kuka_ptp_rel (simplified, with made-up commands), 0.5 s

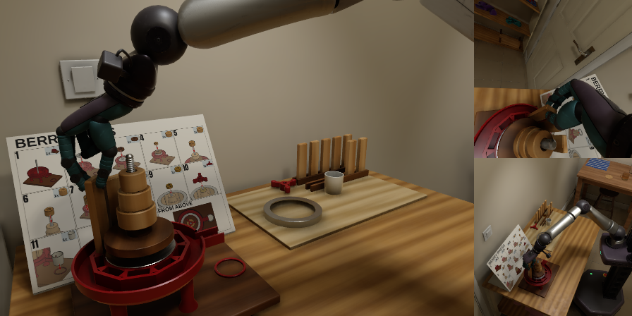R joints 3 57 54 68 -54 37 17, 672 318 230, 2 3 -100, 80 59 4, 7, tips 15 34 124, 24 56 125, 5 55 125, -10 43 56, -22 41 51. Torso joints 694. Base. Camera 187 526 402, 64 -71 -29, -75 -66 -3

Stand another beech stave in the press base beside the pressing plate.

PTP_REL {A1 -0.20, A2 0.46, A3 -0.69, A4 0.28, A5 -0.30, A6 -0.92, A7 0.33}
GRIP(0.0)
SET_index({index_x -0.3, index_y -1.0, index_z -1.0})
